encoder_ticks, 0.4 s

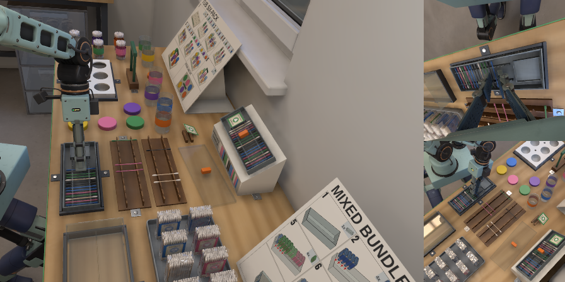R joints -114 -26 -63 138 -40 74 58, 270 76 35, 10 -32 -94, -26 91 -33, 16. Torso joints 135. Camera 480 -592 701, 13 77 -63, 98 -2 18
756,1750,1333,3619,1592,2887,2712,16,135

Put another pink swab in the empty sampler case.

722,1763,1269,3529,1591,2924,2642,16,135
